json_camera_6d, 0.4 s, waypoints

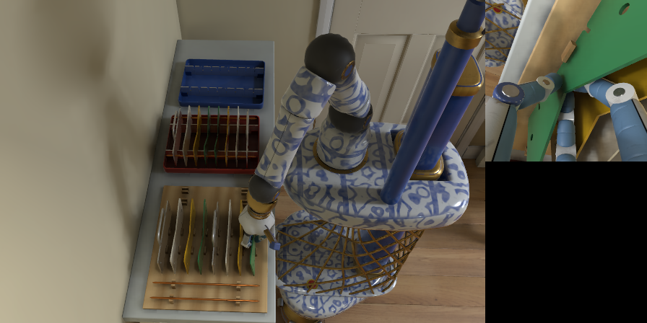R 26 210 1223, -10 60 79, -99 -8 -6, 8, tips 0 -13 148, 10 6 147, -10 6 147. Base. Camera 1143, -2 -60 -80
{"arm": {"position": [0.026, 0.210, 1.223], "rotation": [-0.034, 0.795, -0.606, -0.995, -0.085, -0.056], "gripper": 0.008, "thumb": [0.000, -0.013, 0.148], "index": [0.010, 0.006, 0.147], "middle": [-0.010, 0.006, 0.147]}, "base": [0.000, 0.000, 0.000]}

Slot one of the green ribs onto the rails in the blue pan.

{"arm": {"position": [0.027, 0.207, 1.218], "rotation": [-0.034, 0.794, -0.608, -0.995, -0.086, -0.056], "gripper": 0.000, "thumb": [0.000, -0.007, 0.144], "index": [0.001, 0.000, 0.143], "middle": [0.000, 0.000, 0.143]}, "base": [0.000, 0.000, 0.000]}
